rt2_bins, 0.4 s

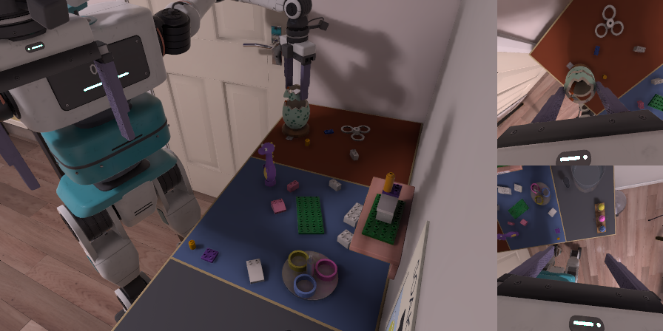R 390 -153 1211, 0 0 -100, 0 -100 0, 128. L 206 562 956, 0 -1 -100, 95 -32 0, 78. Base. Camera 829 -240 1472, -58 52 -63, 71 70 -8

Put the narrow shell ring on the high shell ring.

0 128 128 128 128 128 128 0 128 128 113 129 127 127 103 128 128 128
